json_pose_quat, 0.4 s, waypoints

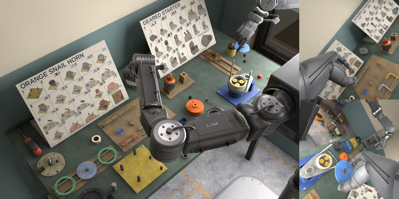R 429 -185 242, 21 3 -98, -22 97 -2, 41, tips 12 2 105, 13 75 106, 5 38 53, -9 35 48, -18 35 43. L 533 323 271, 0 0 -100, -97 26 0, 14, tips 13 -21 104, 13 -58 106, 5 -37 62, -8 -34 55, -18 -33 49. Base. Camera -176 865 1164, 51 -43 -74, -66 -75 -1
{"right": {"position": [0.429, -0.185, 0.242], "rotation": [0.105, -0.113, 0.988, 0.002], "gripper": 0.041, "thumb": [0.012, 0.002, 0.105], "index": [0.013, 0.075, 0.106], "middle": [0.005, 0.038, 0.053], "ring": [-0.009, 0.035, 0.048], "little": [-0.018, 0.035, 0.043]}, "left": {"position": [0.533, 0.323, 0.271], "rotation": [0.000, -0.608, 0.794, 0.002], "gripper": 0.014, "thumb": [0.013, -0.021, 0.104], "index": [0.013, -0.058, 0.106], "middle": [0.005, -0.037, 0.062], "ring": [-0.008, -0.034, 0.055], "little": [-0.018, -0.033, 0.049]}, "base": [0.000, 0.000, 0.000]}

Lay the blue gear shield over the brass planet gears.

{"right": {"position": [0.380, -0.141, 0.178], "rotation": [0.100, -0.175, 0.979, 0.010], "gripper": 0.026, "thumb": [0.013, 0.013, 0.105], "index": [0.014, 0.065, 0.106], "ring": [-0.009, 0.034, 0.048]}, "left": {"position": [0.533, 0.324, 0.271], "thumb": [0.013, -0.021, 0.105]}}
